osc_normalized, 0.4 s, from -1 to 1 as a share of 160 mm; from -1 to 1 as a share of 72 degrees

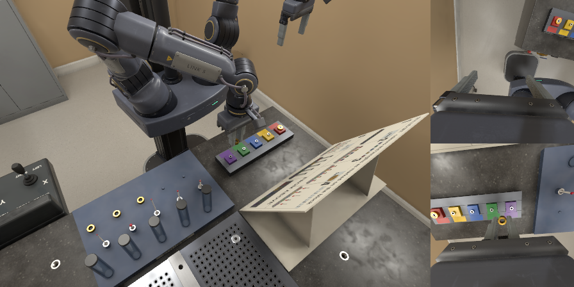R 435 -87 94, 0 0 -100, -12 -99 0, 19. L 311 301 239, 0 0 -100, 0 -100 0, 110. Base. Camera 762 -464 664, -48 43 -77, 67 74 0

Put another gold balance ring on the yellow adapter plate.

[0.121, 0.577, 0.037, 0.000, 0.000, 0.000, 1.00, 0.000, 0.002, -0.001, 0.000, 0.000, 0.000, -1.00, 0.000, 0.000, 0.000]
